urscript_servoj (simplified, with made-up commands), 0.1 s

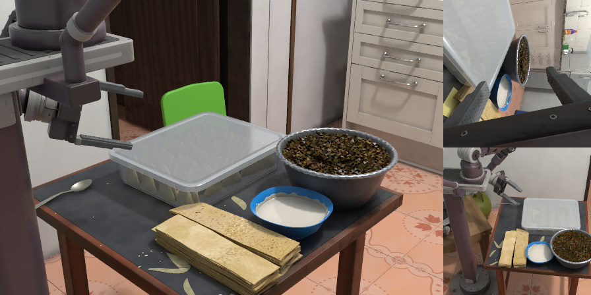R joints -60 102 31 106 89 -105 106, 308 124 195, 84 -45 -30, 34 1 94, 90. Camera -288 -702 585, 65 64 -41, 70 -72 -1
servoj([-1.0558, 1.7839, 0.5451, 1.8440, 1.5528, -1.8330, 1.8587])
rq_move(46)

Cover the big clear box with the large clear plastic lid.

halt
